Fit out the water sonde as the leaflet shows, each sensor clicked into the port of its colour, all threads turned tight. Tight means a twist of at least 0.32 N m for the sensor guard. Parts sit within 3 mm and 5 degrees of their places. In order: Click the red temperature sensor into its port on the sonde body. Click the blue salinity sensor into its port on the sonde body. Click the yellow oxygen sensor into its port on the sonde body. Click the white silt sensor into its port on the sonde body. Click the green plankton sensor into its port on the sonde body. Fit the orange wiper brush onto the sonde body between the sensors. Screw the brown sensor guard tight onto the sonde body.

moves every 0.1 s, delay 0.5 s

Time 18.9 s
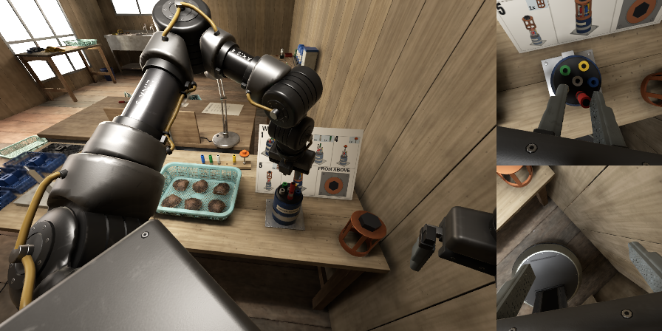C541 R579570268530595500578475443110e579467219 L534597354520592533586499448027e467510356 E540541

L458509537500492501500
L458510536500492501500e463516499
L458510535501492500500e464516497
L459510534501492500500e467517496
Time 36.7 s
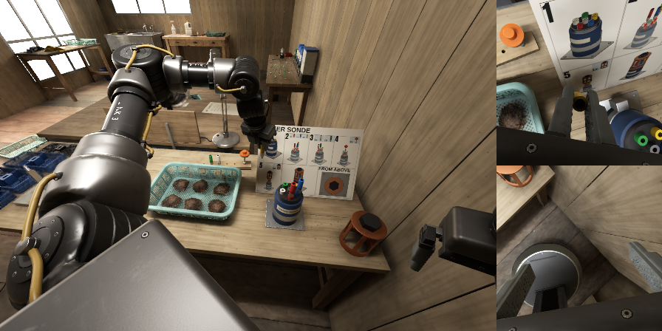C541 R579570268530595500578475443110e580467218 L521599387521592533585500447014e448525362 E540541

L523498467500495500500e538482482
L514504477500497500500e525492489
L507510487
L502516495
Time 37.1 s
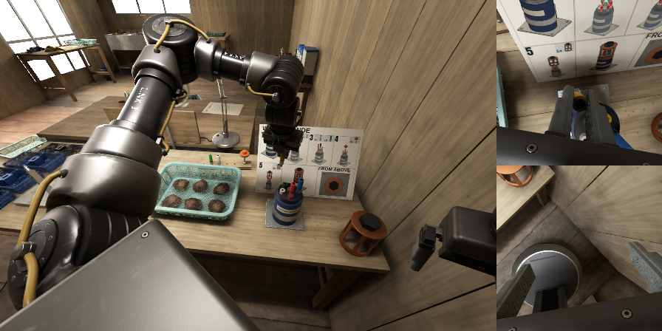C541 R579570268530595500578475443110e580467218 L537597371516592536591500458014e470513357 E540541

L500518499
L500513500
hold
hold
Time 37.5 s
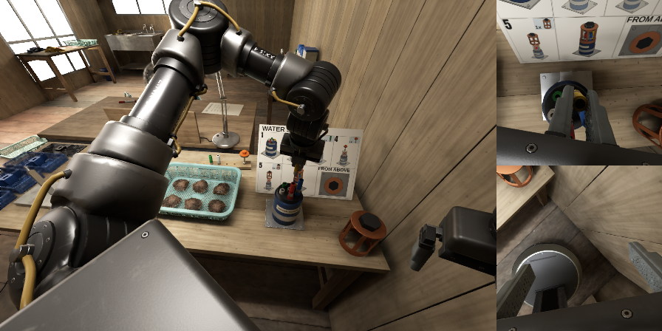C541 R579570268530595500578475443110e579467219 L544598361514592537593501463014e482509353 E540541

hold
hold
hold
L500502501499499499500
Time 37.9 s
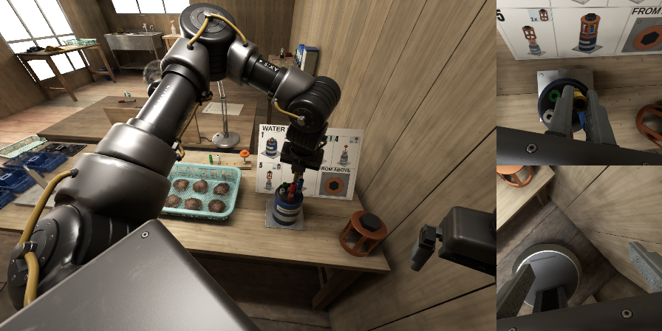C541 R579570268530595500578475443110e580467218 L544603360514592537593500463014e484513353 E540541

L500504501
L499505500
L499506500
L500506500
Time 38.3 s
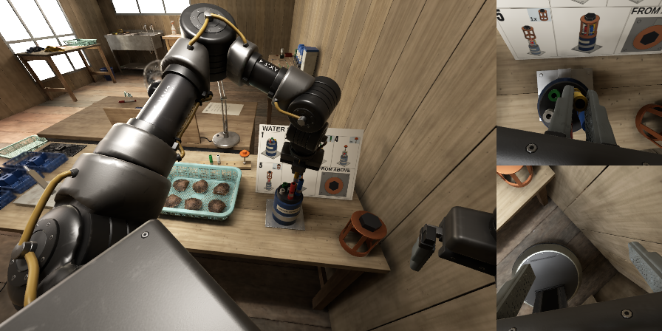C541 R579570268530595500578475443110e580467218 L544603360514592537593500463014e484512354 E540541

L501506500
L500505500
L500505500
L500505500
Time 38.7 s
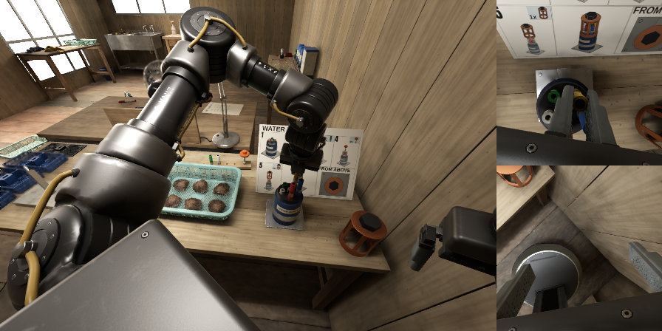C541 R579570268530595500578475443110e580467218 L544606361515592536593499464014e483514354 E540541

L500506500
L500506500
L500507500
L500509500
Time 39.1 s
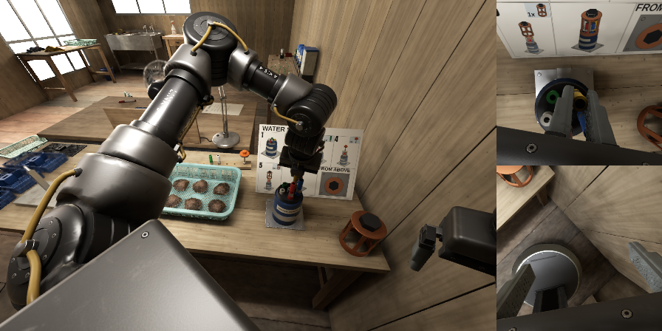C541 R579570268530595500578475443110e580467218 L544608361515592536593499464014e484516355 E540541

L500512500
L500514500
L500517500
L500501501499500500500
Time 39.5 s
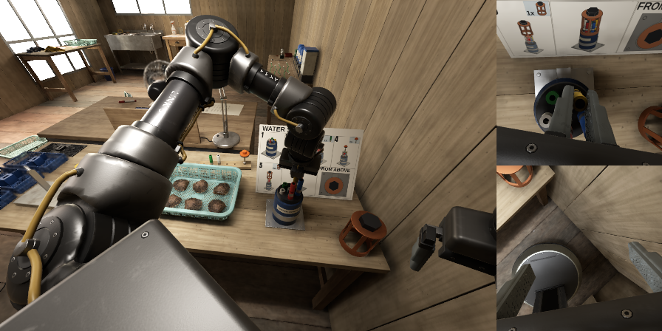C541 R579570268530595500578475443110e580467219 L544609361515592537593499464014e485517356 E540541

hold
hold
hold
hold
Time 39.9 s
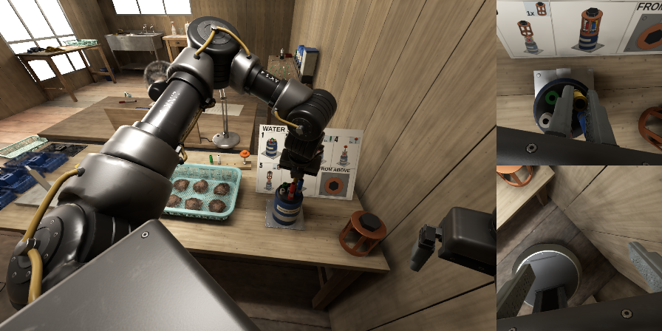C541 R579570268530595500578475443110e580467219 L545609361515592537593499464014e485517356 E540541

hold
L500499500499501500500
L500498500
hold
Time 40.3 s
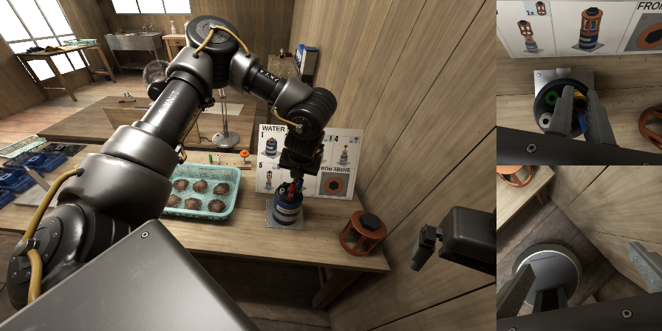C541 R579570268530595500578475443110e580467219 L544609361515592537593499464014e485517356 E540541

L500497500
hold
hold
L500500500500500500500
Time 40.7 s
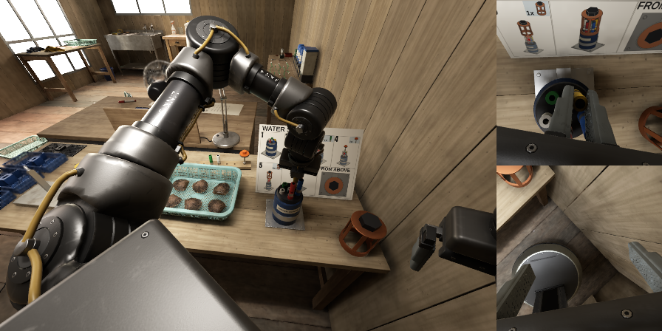C541 R579570268530595500578475443110e579467218 L544609361515592536593500464014e484517355 E540541

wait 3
L500500500500500500510
L500500500500500500508
hold
hold
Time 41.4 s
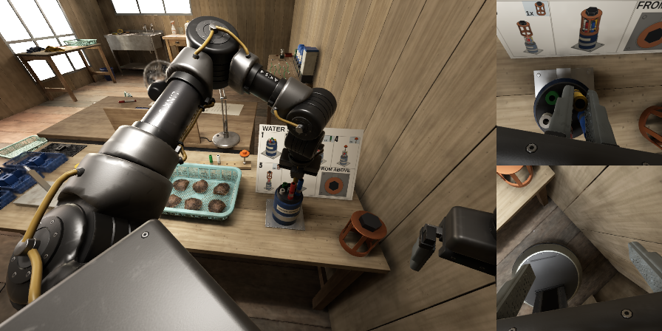C541 R579570268530595500578475443110e580467218 L544609361515592536593500463014e484517355 E540541

L500496500
L499485500499500500500
L499477500
L498476501
L493479507500499500504
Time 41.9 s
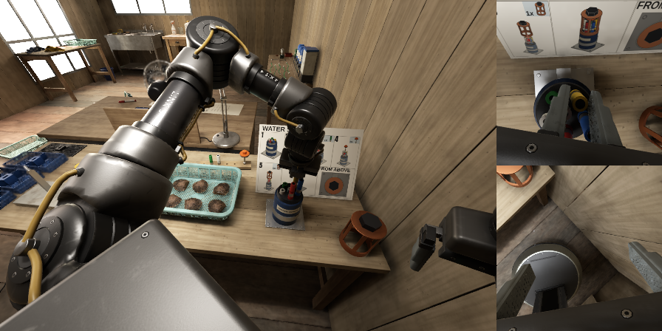C541 R579570268530595500578475443110e580467218 L544609361515592536593500463022e484517355 E540541

L484486516500498500500
L475493525500498500500
L465500533500497500500e460504510
L460504538500496500500e457507510
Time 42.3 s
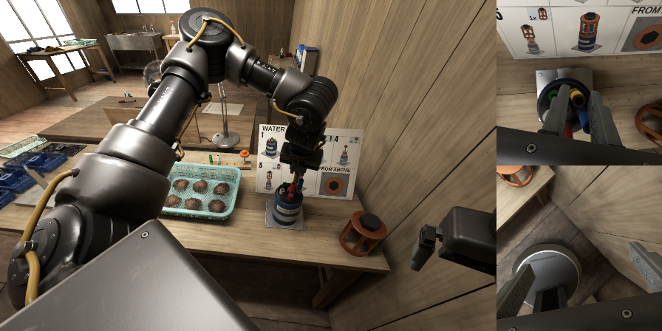C541 R579570268530595500578475443110e580467218 L544601361515592536593499463022e482512354 E540541

L457508538500496500500e457511509
L457510537500495500500
L457511536500495500500
L457512536500494501500
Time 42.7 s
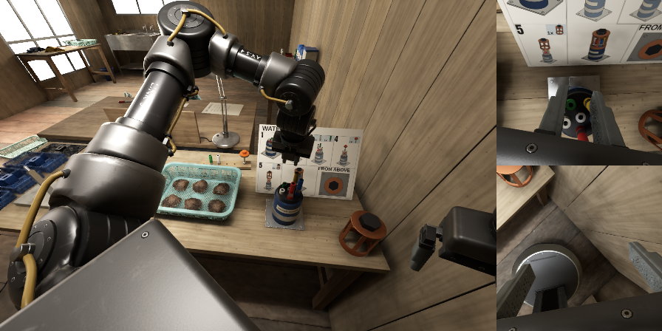C541 R579570268530595500578475443110e580467218 L534597370514592536594499466026e469512357 E540541

L456513536500494501500
L456514535501494500500e466515501
L456514534501494500500
L457514534500494500500e469522500
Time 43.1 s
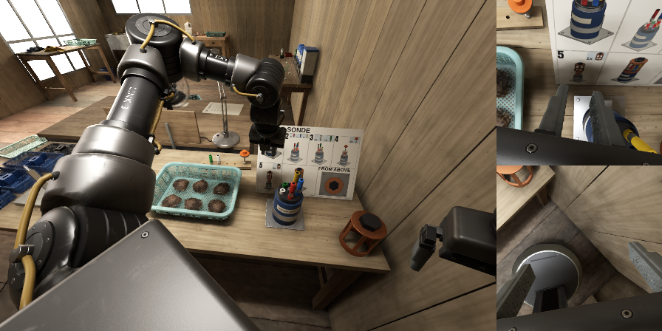C541 R579570268530595500578475443110e580467218 L517601386512592536596499472026e452517360 E540541

L457515534500494500500e472525500
L457516534500495500500
L458517534500495500500e477522498
L460520534500495501500e483523499
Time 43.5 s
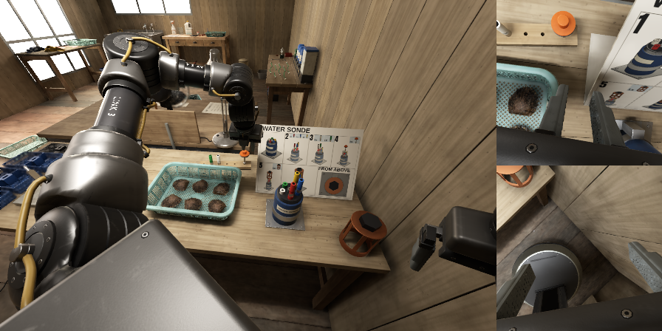C541 R579570268530595500578475443110e580467218 L498607401508592538598499481026e437524361 E540541

L462523534501495501500e487526500
L467527531501496500500
L474532524501497500500
L483533516
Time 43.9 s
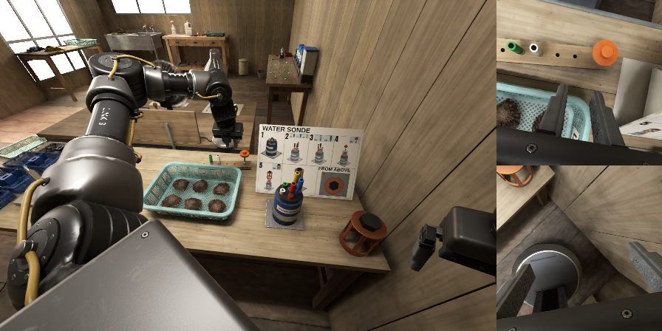C541 R579570268530595500578475443110e580467218 L478615417505593537599499489026e426534360 E540541

L493529508500499500500
L499520502
L501510500
hold
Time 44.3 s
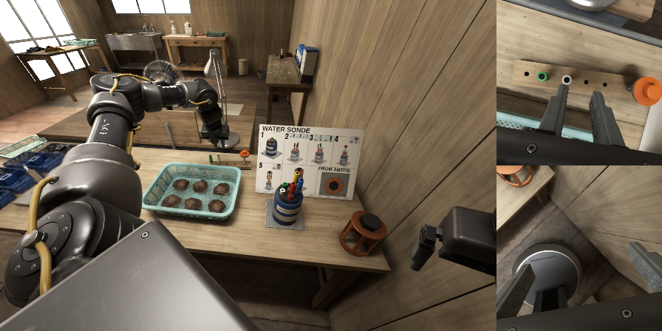C541 R579570268530595500578475443110e580467218 L467625427502593538600500494026e423543361 E540541

hold
L502504500501500500500
L503510500
L503515500501501500500
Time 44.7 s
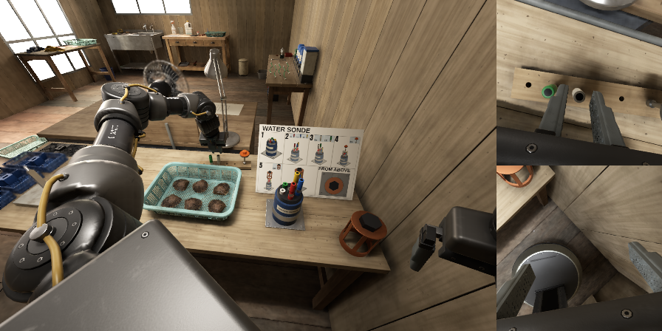C541 R579570268530595500578475443110e580467218 L464634430502593537600500495026e424548362 E540541

L501516501
L500514500
L500511500500500500497
L500507499
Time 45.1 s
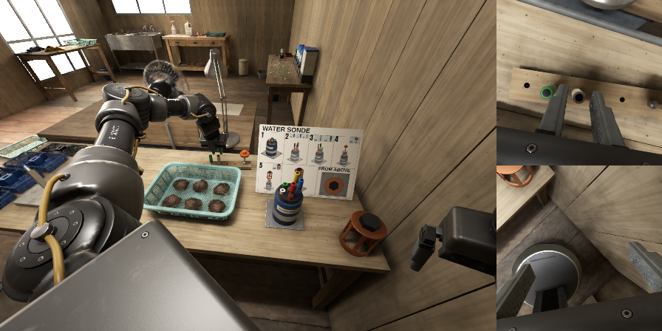C541 R579570268530595500578475443110e580467218 L465636430502592538600500495026e425549362 E540541

L501504500
hold
L500500500
hold
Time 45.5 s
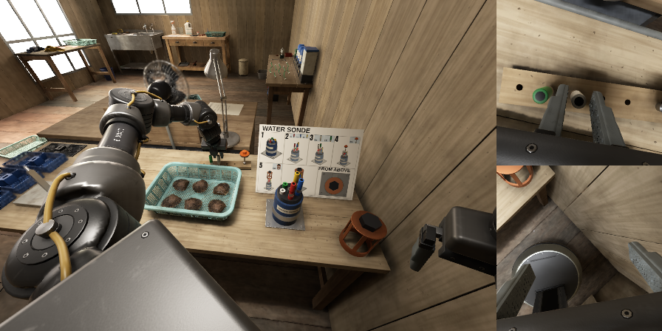C541 R579570268530595500578475443110e580467218 L465642430502592539600500494023e426552362 E540541

L500500499500500500477
L500499500
hold
hold
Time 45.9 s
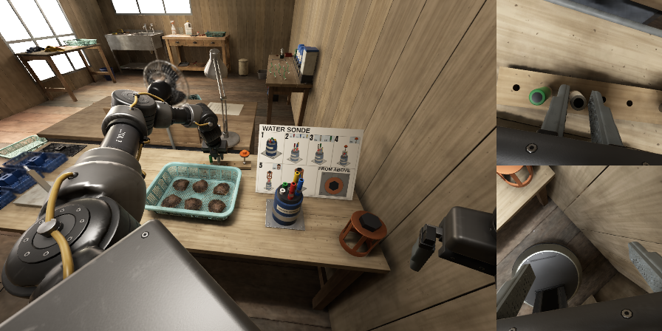C541 R579570268530595500578475443110e580467218 L465643430502592539600500494023e426552363 E540541

hold
hold
hold
hold
L500490499
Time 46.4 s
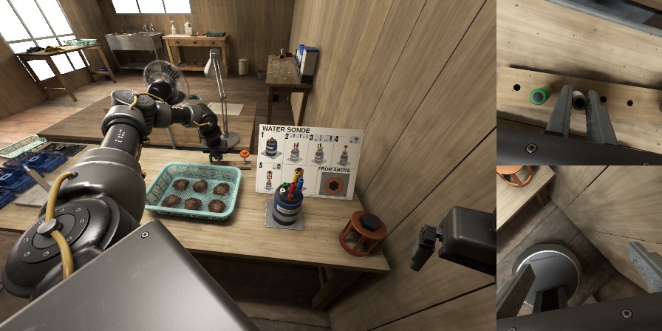C541 R579570268530595500578475443110e580467218 L465643430502592539600500494014e426552363 E540541

L501478499
L503464498500501500500
L505455495500503500500e493478496
L511450490500506500500e493474495
L518451483500507500500
L527458474500509500500
L532467468499510501500
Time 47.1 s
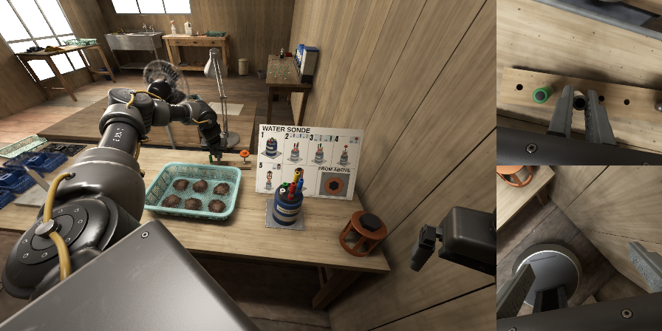C541 R579570268530595500578475443110e580467218 L466635429503592539600500494014e424549362 E540541

L536475463499511501500
L540481460499511500500
L540486458500512500500
L541488457500513500500e515486502
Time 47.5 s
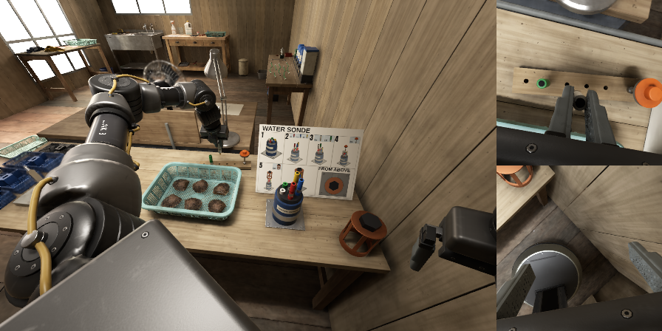C541 R579570268530595500578475443110e580467218 L471618425506592539599499486014e421539360 E540541

L541489456499513500500
L540490455499512500500
L540491455499512500500e525484503
L539492455499512500500e529476500
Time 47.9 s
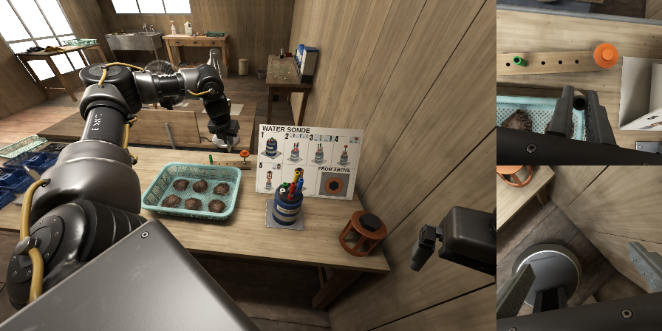C541 R579570268530595500578475443110e580467218 L486608409511592537596500471014e424535360 E540541

L539492455499512500500e531477500
L538491455500511500500e533482500
L538491454500510500500e537483499
L536492455499509500500e539483497
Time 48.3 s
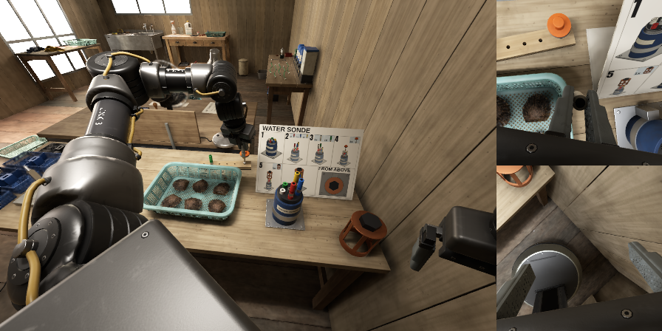C541 R579570268530595500578475443110e580467218 L502603391518592535589500454014e433528361 E540541

L534493457499508500500e539484495
L530495463500506500500
L521500474500504500500
L512506484
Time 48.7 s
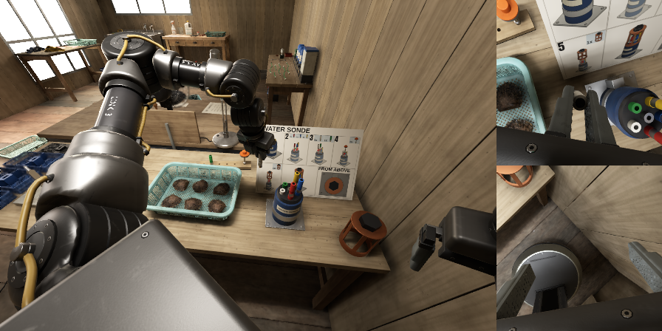C541 R579570268530595500578475443110e580467218 L518599373523592532580501440014e447520361 E540541

L504514493
L501517499
L500513501
hold
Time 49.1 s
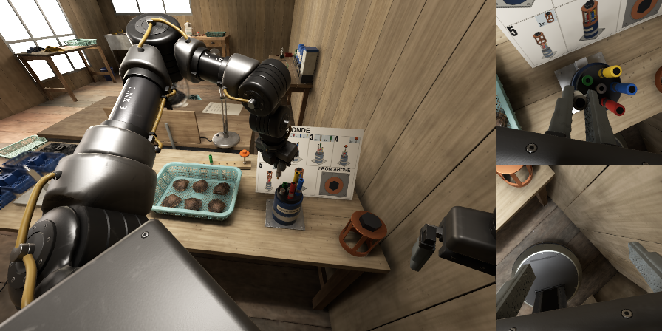C541 R579570268530595500578475443110e579467218 L531597356526592529574501432014e462514359 E540541

hold
hold
hold
hold
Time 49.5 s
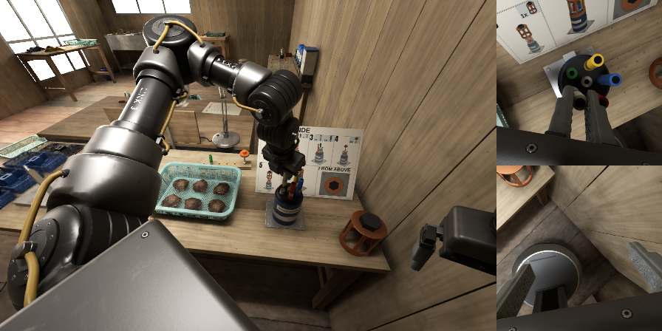C541 R579570268530595500578475443110e580467218 L534602354526592528573500432014e465517360 E540541

hold
L499500500
hold
hold
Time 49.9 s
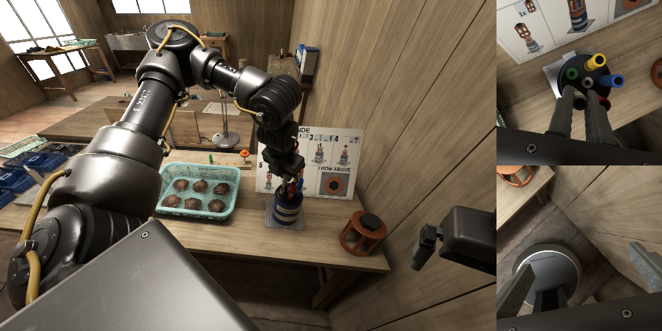C541 R579570268530595500578475443110e580467218 L533603354526592529573500432014e465518360 E540541

hold
hold
L500501500
L499502499499501499500
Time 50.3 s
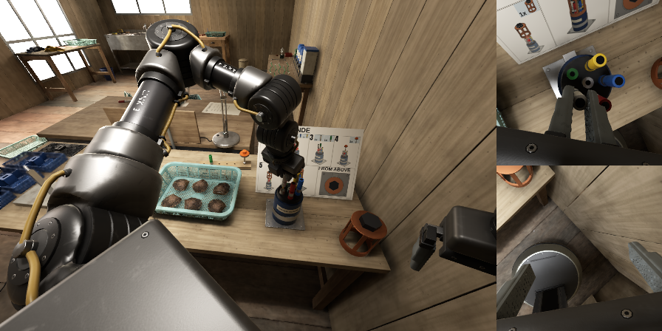C541 R579570268530595500578475443110e580467218 L533603354526592529573500432014e465518360 E540541

L499504499
L500505500
L500506500
L500506500
L500506499
L500505500
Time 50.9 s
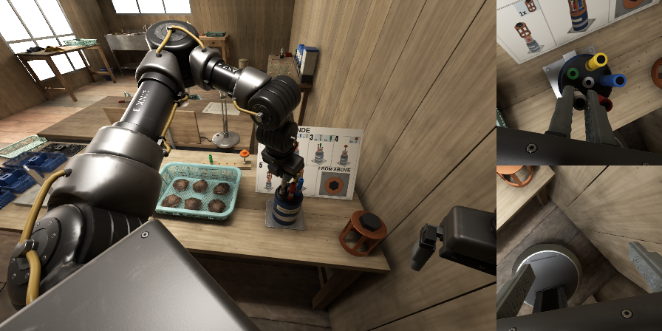C541 R579570268530595500578475443110e579467218 L533603354527592528573499431014e464519361 E540541

L500505500
L500506500
L500506500
L500506500
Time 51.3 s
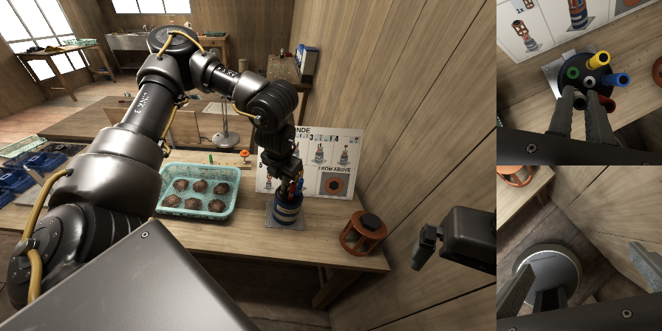C541 R579570268530595500578475443110e579467218 L533606354527592527573499431014e464521361 E540541

L500509500
L500511500
L500513500
L500515500
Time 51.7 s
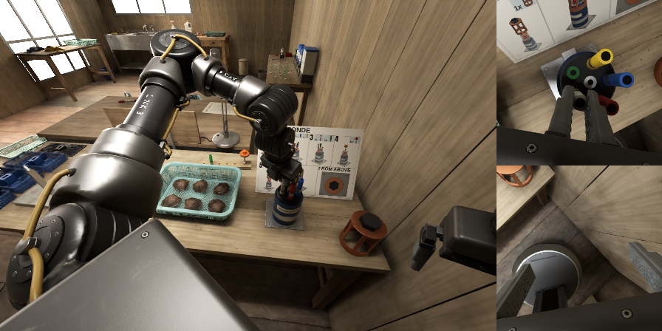C541 R579570268530595500578475443110e580467218 L533608354527592528573499431014e465522362 E540541

L500501501
hold
hold
hold
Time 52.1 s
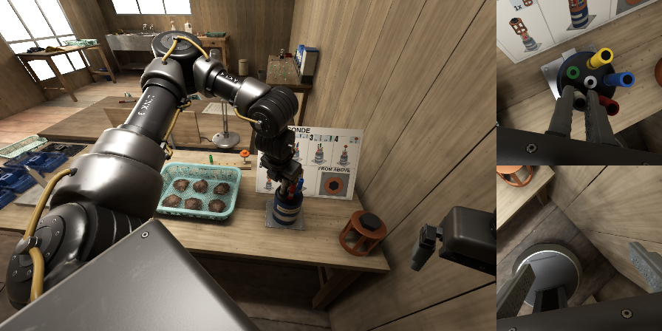C541 R579570268530595500578475443110e580467219 L533608354527592528573500431014e466522362 E540541

hold
hold
L500499500
L500498500
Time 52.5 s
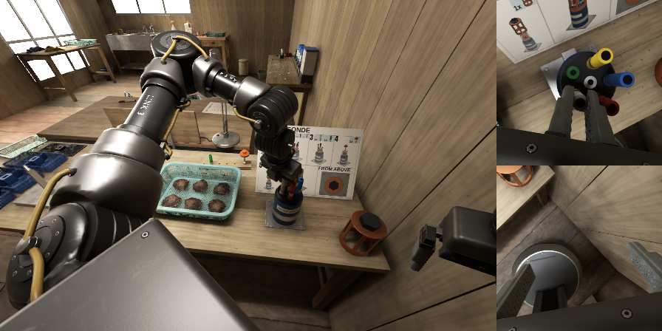C541 R579570268530595500578475443110e579467218 L533608354527592528572500431014e465522362 E540541

hold
hold
L500500500500500500500
hold
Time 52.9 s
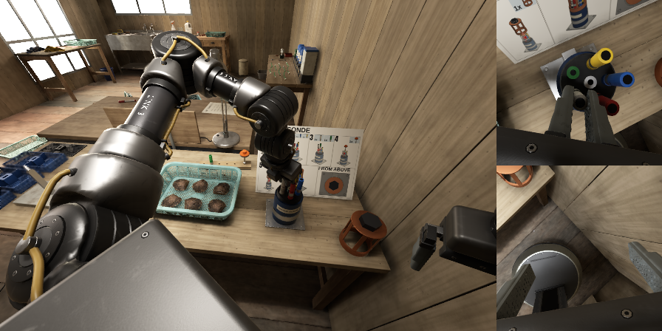C541 R579570268530595500578475443110e580467218 L533608354527592528572500431014e465522362 E540541

hold
hold
L500500500500500500510
L500500500500500500508
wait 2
L500499499
L500491500
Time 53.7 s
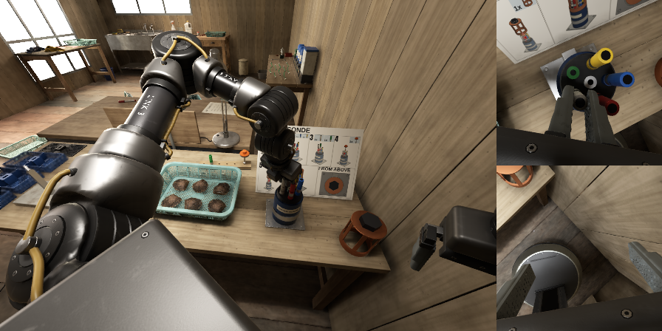C541 R579570268530595500578475443110e580467218 L533608354527592528572500431014e465522362 E540541

L500480500
L498475501499499500500
L496477503499499500504
L489484513500498501500e481491498
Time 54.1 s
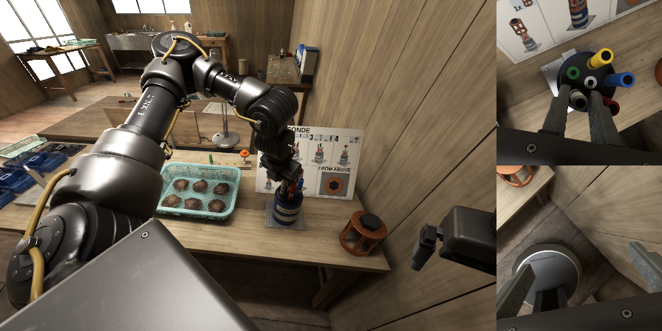C541 R579570268530595500578475443110e580467218 L533608354527592528572500431022e465522362 E540541

L480491523500497501500e472490497
L470497533500495500500e462497498
L462501539500493500500e456507500
L459505541500491500500e456516502
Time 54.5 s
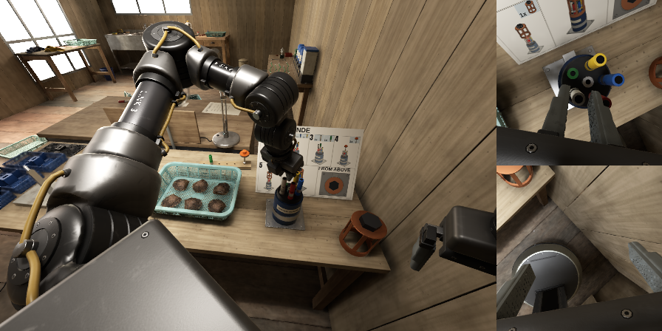C541 R579570268530595500578475443110e580467218 L532598355527592528573499432026e462517360 E540541

L458508542500490500500e459516500
L459510541500489500500
L459511540501488501500
L458511539501488501500
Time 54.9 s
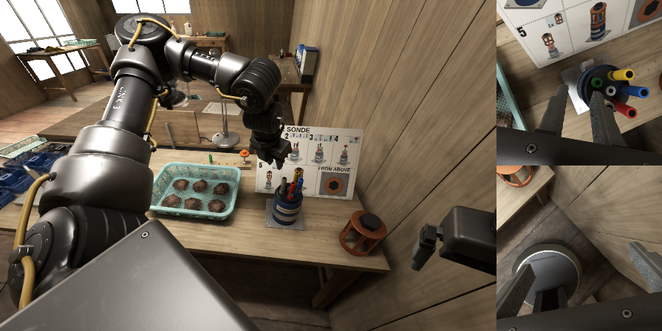C541 R579570268530595500578475443110e579467218 L521597367525592529577499437026e447516359 E540541

L457512538500488500500
L457513538500487500500
L458514538501487501500
L458515538501487501500
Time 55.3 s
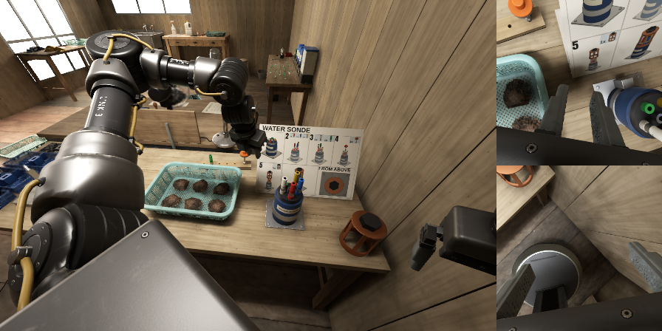C541 R579570268530595500578475443110e580467218 L504601384520592533586499449026e431524359 E540541

L459516537500488500500
L459517537500488500500
L459519538501489500500
L461522537501490500500
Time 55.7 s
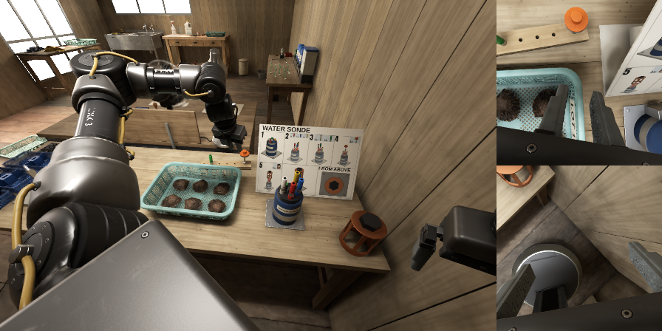C541 R579570268530595500578475443110e580467218 L486607400513592536594500466026e420532358 E540541

L463525536501491501500
L470530530501492501500e503518504
L479533522501494500500
L489531513
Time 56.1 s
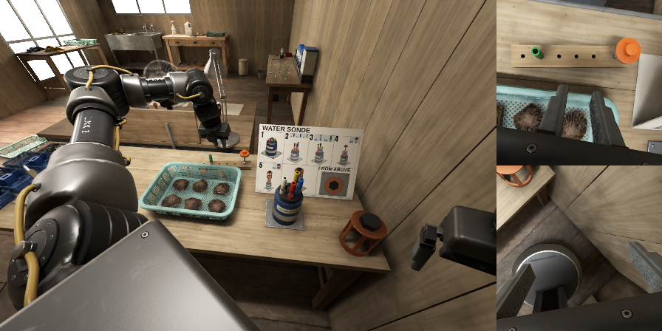C541 R579570268530595500578475443110e580467218 L469614415507593537598500482026e415538357 E540541

L497526505
L501516500500500500500
hold
hold
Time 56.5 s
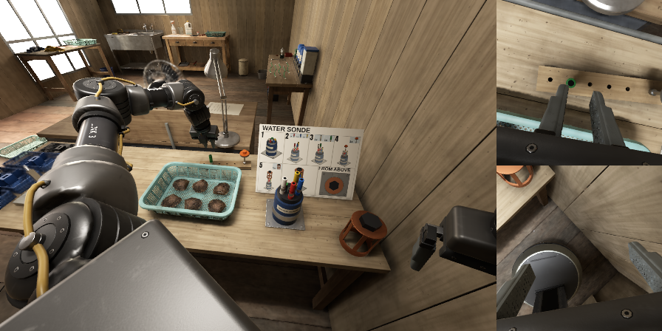C541 R579570268530595500578475443110e580467218 L455626428502593538600500494026e415545358 E540541

hold
hold
L500500500
hold
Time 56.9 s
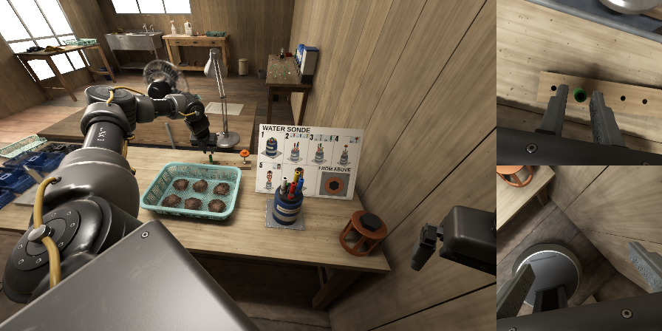C541 R579570268530595500578475443110e580467218 L454634429502593538600500495026e417548359 E540541

L501504501
L502510502501501500500
L502515501
L501517501
L500516500
L500513500500500500497
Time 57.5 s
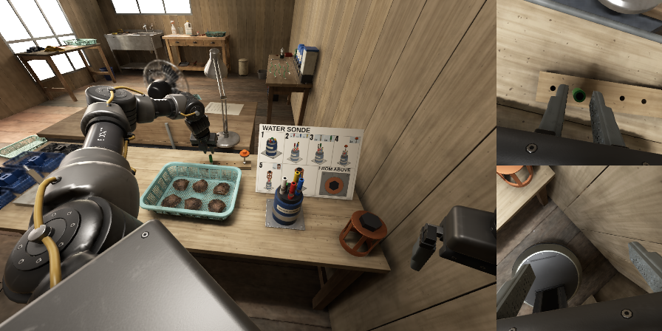C541 R579570268530595500578475443110e580467218 L454634430502593538600500494026e417548359 E540541

L500509499
L500504500
L500502500
hold
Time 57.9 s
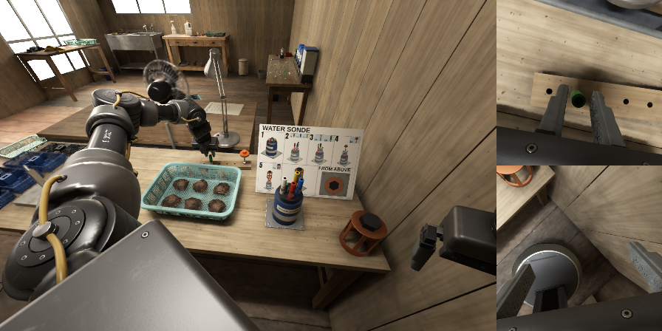C541 R579570268530595500578475443110e580467218 L455641430502592539600500494026e418551360 E540541

hold
L500499499500500500477
hold
hold
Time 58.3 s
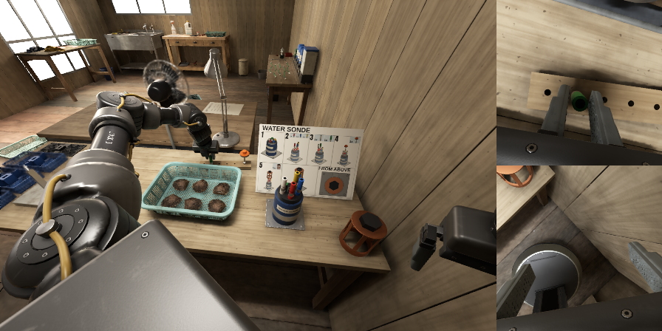C541 R579570268530595500578475443110e580467218 L455643430502592538600500494023e419552360 E540541

hold
hold
hold
hold
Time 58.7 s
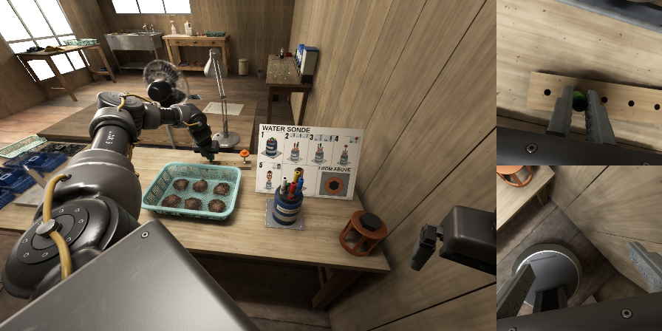C541 R579570268530595500578475443110e580467218 L455643430502592538600500494014e419552360 E540541

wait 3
L500490499
L501479499
L503466497
L506457494500501500500
L513453489500502500500e495479496
L520454483500502500500
L528458477500502500500
L533463473499503500500
